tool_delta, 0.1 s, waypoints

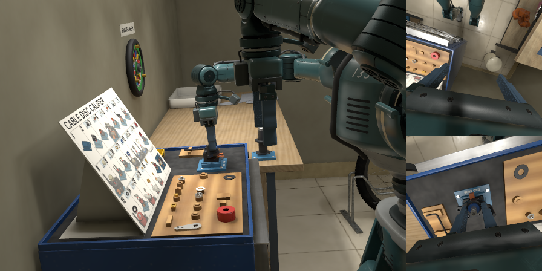R -3 396 1364, 4 100 0, -6 0 -100, 31. L 88 203 771, 0 100 0, 1 0 -100, 110. Base. Camera 466, -2 26 97, 100 8 0

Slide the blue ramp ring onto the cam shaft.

R500503478500500500501 L499500500 B500500500
